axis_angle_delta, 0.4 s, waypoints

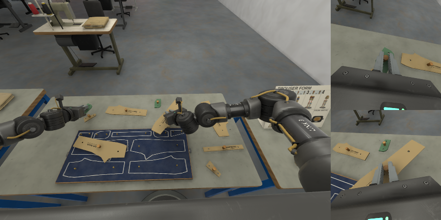R 562 -43 94, 74 31 -60, 40 -92 0, 14. L 624 447 94, 82 -6 -56, -8 -100 -1, 14. Base. Camera 126 -3 660, 63 -3 -78, -5 -100 0

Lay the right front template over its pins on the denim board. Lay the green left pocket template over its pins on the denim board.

right position: -3.4 1.9 0.0; rotation: 0.00 0.00 1.00 26.9; gripper: 0.0
left position: -5.6 -4.6 0.0; rotation: -0.01 0.02 -1.00 26.8; gripper: 0.0
base: 0.0 0.0 0.0
